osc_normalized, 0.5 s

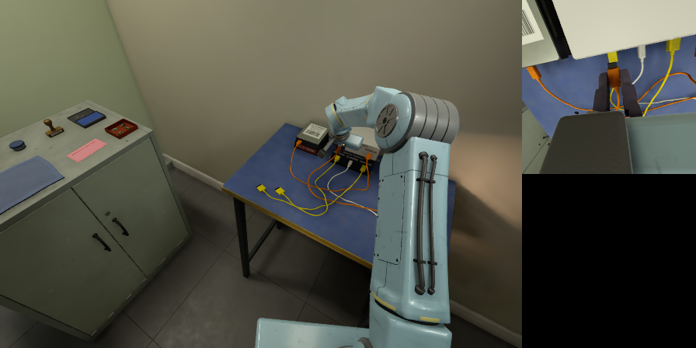R 738 -26 111, 34 -19 -92, -46 -89 1, 14. Base. Camera 21 192 679, 70 6 -71, 9 -100 0

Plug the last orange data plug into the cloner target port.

[0.071, -0.030, 0.001, 0.014, 0.001, -0.014, 1.00, 0.000, 0.000, 0.000]
